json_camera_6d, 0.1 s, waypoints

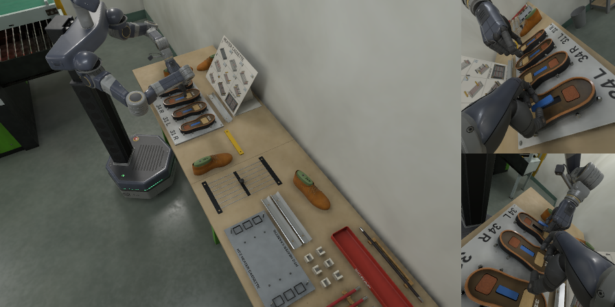R -284 -354 1757, 3 62 79, -45 -69 56, 32, tips 16 15 107, 16 79 108, 7 44 74, -10 40 66, -21 39 59. L -351 -449 1899, 2 60 80, -57 -65 50, 3, tips 18 -33 106, 19 -59 108, 6 -43 68, -10 -41 61, -22 -40 55. Base. Camera 2129, -2 -61 -79
{"right": {"position": [-0.284, -0.354, 1.757], "rotation": [-0.892, 0.370, -0.261, -0.452, -0.694, 0.560], "gripper": 0.032, "thumb": [0.016, 0.015, 0.107], "index": [0.016, 0.079, 0.108], "middle": [0.007, 0.044, 0.074], "ring": [-0.010, 0.040, 0.066], "little": [-0.021, 0.039, 0.059]}, "left": {"position": [-0.351, -0.449, 1.899], "rotation": [-0.822, 0.465, -0.328, -0.569, -0.651, 0.503], "gripper": 0.003, "thumb": [0.018, -0.033, 0.106], "index": [0.019, -0.059, 0.108], "middle": [0.006, -0.043, 0.068], "ring": [-0.010, -0.041, 0.061], "little": [-0.022, -0.040, 0.055]}, "base": [0.000, 0.000, 0.000]}

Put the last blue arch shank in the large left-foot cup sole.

{"right": {"position": [-0.284, -0.354, 1.758], "rotation": [-0.897, 0.361, -0.254, -0.441, -0.694, 0.569], "gripper": 0.031, "thumb": [0.016, 0.016, 0.108], "index": [0.016, 0.079, 0.108], "middle": [0.007, 0.044, 0.074], "ring": [-0.010, 0.040, 0.066], "little": [-0.022, 0.039, 0.059]}, "left": {"position": [-0.354, -0.427, 1.905], "rotation": [-0.879, 0.392, -0.272, -0.477, -0.698, 0.535], "gripper": 0.000, "thumb": [0.018, -0.035, 0.106], "index": [0.019, -0.057, 0.107], "middle": [0.006, -0.043, 0.068], "ring": [-0.010, -0.040, 0.062], "little": [-0.021, -0.040, 0.056]}, "base": [0.000, 0.000, 0.000]}
